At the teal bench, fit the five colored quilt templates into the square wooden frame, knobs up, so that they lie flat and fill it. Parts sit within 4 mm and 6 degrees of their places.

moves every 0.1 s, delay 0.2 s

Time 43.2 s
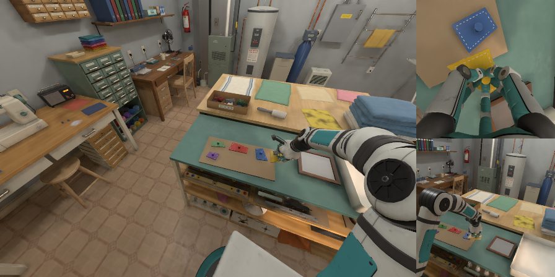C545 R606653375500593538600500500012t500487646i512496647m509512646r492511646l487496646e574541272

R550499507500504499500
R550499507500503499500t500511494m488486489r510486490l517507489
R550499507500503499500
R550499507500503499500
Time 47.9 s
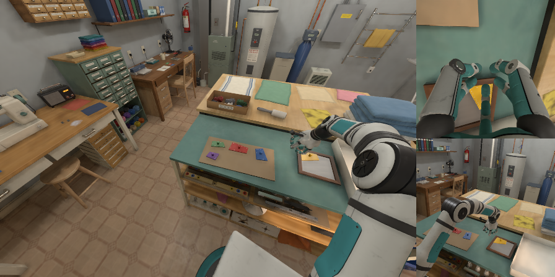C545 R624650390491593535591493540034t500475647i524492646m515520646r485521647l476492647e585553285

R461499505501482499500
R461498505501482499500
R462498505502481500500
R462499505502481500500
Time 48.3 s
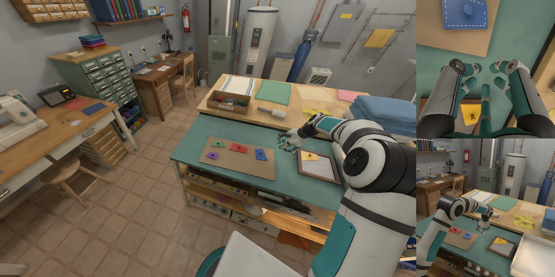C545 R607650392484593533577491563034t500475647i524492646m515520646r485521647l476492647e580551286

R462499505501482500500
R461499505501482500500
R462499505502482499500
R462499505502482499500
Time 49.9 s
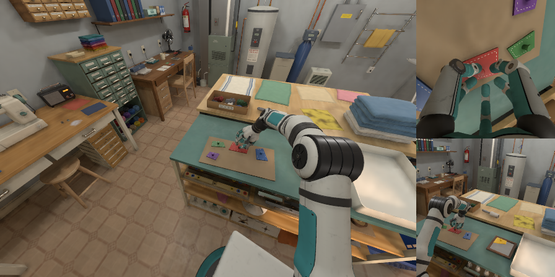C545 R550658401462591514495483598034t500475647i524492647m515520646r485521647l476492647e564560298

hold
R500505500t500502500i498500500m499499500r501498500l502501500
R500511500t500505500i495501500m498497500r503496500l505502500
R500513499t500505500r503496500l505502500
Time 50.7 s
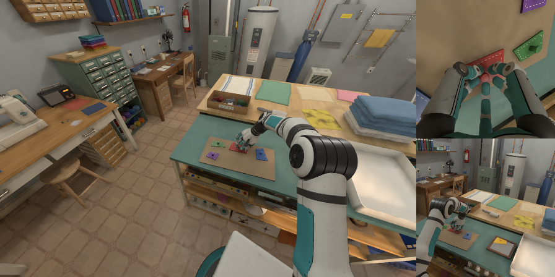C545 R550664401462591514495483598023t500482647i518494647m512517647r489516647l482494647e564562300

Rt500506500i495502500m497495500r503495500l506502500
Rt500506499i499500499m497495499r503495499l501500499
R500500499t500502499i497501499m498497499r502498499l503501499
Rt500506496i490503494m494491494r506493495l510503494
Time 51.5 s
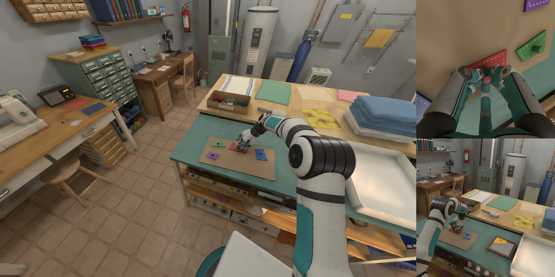C545 R550665401462591514495483598011t500488646i515496647m509513647r492510646l488496646e564563301

R500488499
R501478498501501500500l518505489
R506471496500505500500
R511471493500509500500
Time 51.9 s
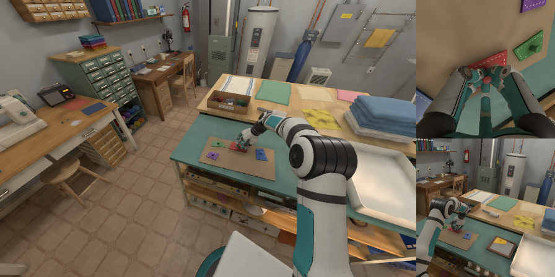C545 R550660401462591515496483598011t500488646i514496647m509513647r492510646l488497646e564560299

R517481491500513500500
R521493489500516500500
R523498489500518500500
R522498489500518500500
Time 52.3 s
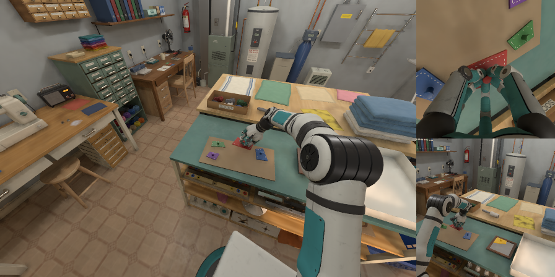C545 R557653398466591521515483597011t500488646i514496647m509513647r492510646l488497646e565554292

R522499489499518500500
R522499489499518500500
R522499489500518499500
R522499489500518499500m489483488r511487490
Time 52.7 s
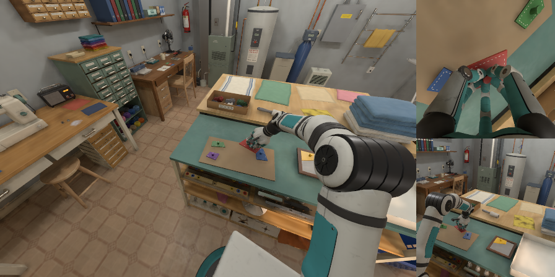C545 R567653394472592529541484590011t500488646i514496647m509513647r492510646l488497646e567549286

R522498489500518500500
R522498489500518500500
R522499489500518500500
R523499489500518499500
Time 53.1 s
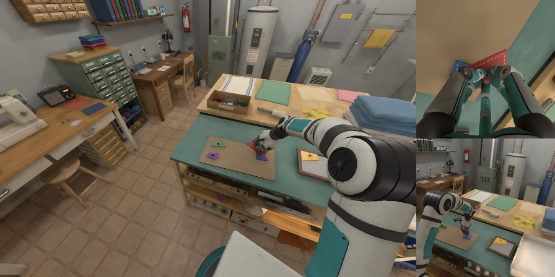C545 R577653390482592535564484575011t500488646i514496647m509513647r492510646l488497646e568545281

R522499490500518499500
R522498490500518500500
R522498489499518500500
R522499489499518500500
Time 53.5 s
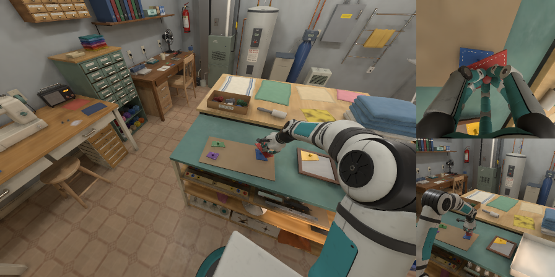C545 R587653386492592539582484555011t500488646i514496647m509513647r492510646l488497646e569543277

R522499489500518500500
R522499489500518500500
R522499490500518499500
R522499490500518499500
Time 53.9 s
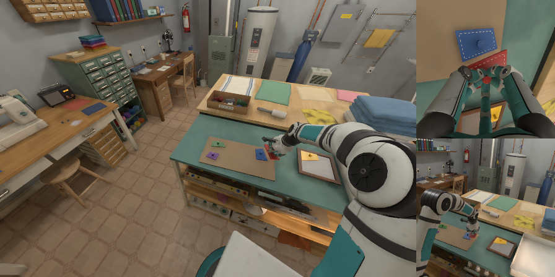C545 R597653382503592539594484530011t500488646i514496647m509513647r492510646l488497646e570541275

R522499490500518500500t500512493r512487490l518504489
R522498490500518500500
R522498489499518500500
R522498489499518500500
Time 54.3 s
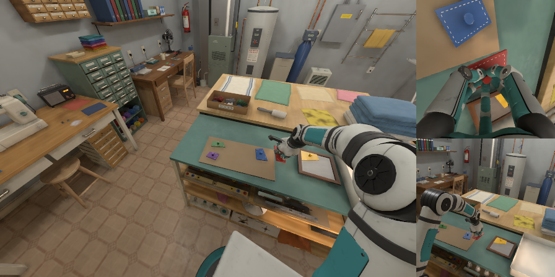C545 R607653378514592536599484503011t500488646i514496647m509512647r493510646l488497646e571541274

R522499490500519500500
R522499490500519500500
R523499490500518500500
R523499490500518500500
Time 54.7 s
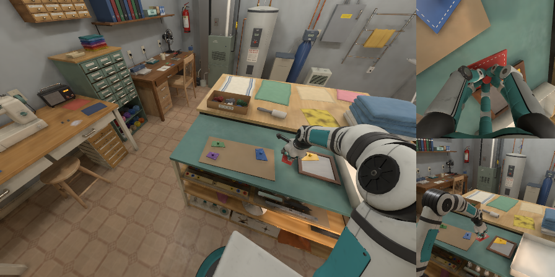C545 R617653374523593530596485476011t500488646i514496647m509512647r493510646l488496646e572541274

R522499490500518500500
R522499490500518500500
R522499490499518500500
R522499490499518500500
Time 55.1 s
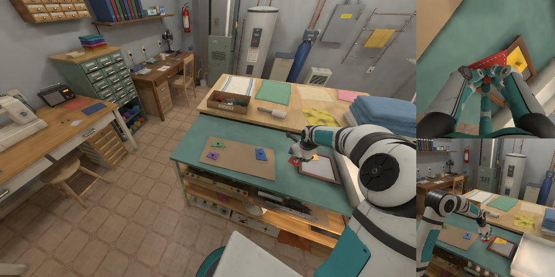C545 R628653370530593523586485450011t500488646i514496647m509512647r493510646l488496646e574542275

R522499490500518499500
R522499490500518499500
R522498490500518500500
R523499490500518500500
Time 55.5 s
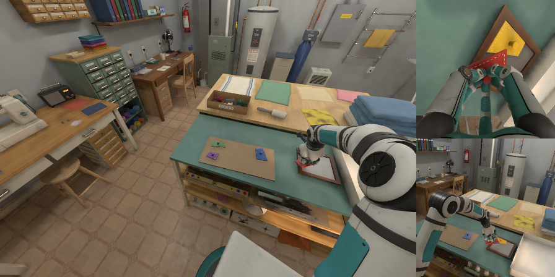C545 R637653366535593513569484429011t500488646i514496647m509512647r493510646l488496646e577545277

R523499490500518500500
R522499490500518500500
R523499490500518500500m489482487r512487489l518503489
R523499490500518500500
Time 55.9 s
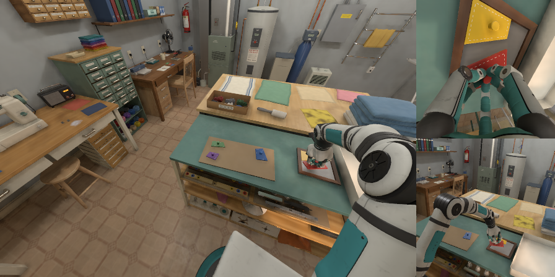C545 R647653362537593503546485413011t500488646i514496647m509512647r493510646l488496646e582548280

R523500490500518500500
R521503491500517500500
R514514494500511500500
R506523497500505500500
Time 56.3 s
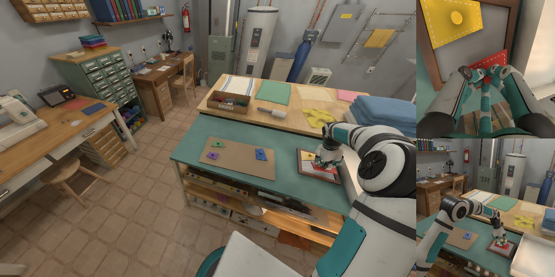C545 R657654358536593493521485403010t500488646i515495647m509512647r493510646l489496646e587552283

R501517498
hold
hold
hold
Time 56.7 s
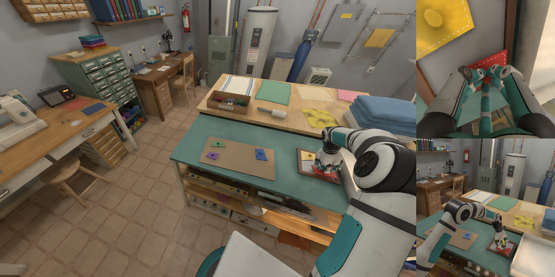C545 R659660357535593491517484403010t500488646i514495647m509512647r493510646l489496646e589555285

hold
R500501499502501499500
R500503499502502498500
R500504499501501498500
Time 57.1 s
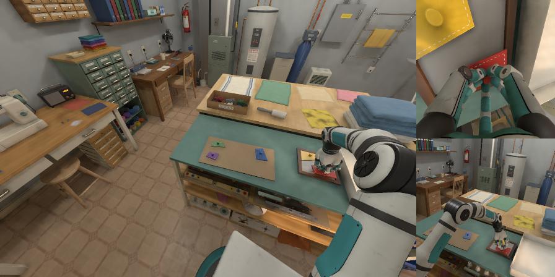C545 R659661357536593492516485402010t500488646i514495647m509512647r493510646l489496646e589555285

R500504499
R500504498
R500504498
R500503499
